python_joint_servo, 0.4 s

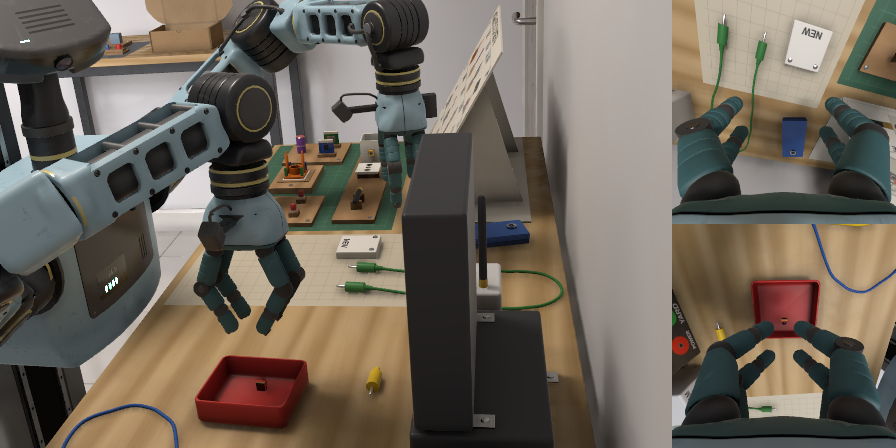R joints 134 51 -103 111 -60 106 61, 386 -211 96, 0 -11 -99, -100 3 -1, 20, tips 19 -18 131, 19 18 131, -19 19 131, -19 -18 131. L joints 137 25 -119 77 -49 94 149, 497 138 113, 0 0 -100, -28 96 0, 85, tips 19 50 131, 19 -51 131, -19 -50 131, -19 50 131. Torso joints 476. Base. Camera 679 -940 517, -24 89 -39, 97 22 -9
right.servo_j([2.346, 0.887, -1.802, 1.937, -1.046, 1.843, 1.069])
right.gripper.move(0.020)
right.move_thumb(0.019, -0.018, 0.131)
right.move_index(0.019, 0.018, 0.131)
right.move_middle(-0.019, 0.019, 0.131)
right.move_ring(-0.019, -0.018, 0.131)
left.servo_j([2.384, 0.429, -2.083, 1.347, -0.854, 1.644, 2.609])
left.gripper.move(0.085)
left.move_thumb(0.019, 0.050, 0.131)
left.move_index(0.019, -0.051, 0.131)
left.move_middle(-0.019, -0.050, 0.131)
left.move_ring(-0.019, 0.050, 0.131)
torso.move(0.476)
base.move(0.000, 0.000, 0.000)

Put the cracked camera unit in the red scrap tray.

right.servo_j([2.412, 0.775, -1.790, 1.816, -0.961, 1.887, 1.069])
left.servo_j([2.383, 0.429, -2.083, 1.347, -0.854, 1.643, 2.609])
left.move_thumb(0.019, 0.051, 0.131)
left.move_middle(-0.019, -0.051, 0.131)
left.move_ring(-0.019, 0.051, 0.131)
